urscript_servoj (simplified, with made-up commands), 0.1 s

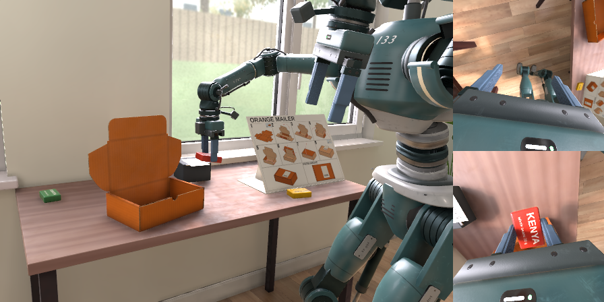R joints 95 50 -114 92 -87 71 16, 485 -289 154, -3 -2 -100, -41 91 -1, 50. L joints 118 78 -94 130 109 -91 54, 338 269 369, 14 -17 -98, -1 -99 17, 102. Torso joints 421. Base. Camera 570 842 410, -12 -97 -20, -99 12 4
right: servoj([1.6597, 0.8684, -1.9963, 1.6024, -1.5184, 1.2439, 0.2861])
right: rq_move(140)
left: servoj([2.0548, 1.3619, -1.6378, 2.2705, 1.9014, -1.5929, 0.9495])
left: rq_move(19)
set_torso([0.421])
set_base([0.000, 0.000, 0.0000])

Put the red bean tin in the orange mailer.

right: servoj([1.5921, 0.7041, -1.9527, 1.4137, -1.4966, 1.2061, 0.1282])
right: rq_move(159)
left: servoj([2.0543, 1.3624, -1.6383, 2.2708, 1.9009, -1.5920, 0.9488])
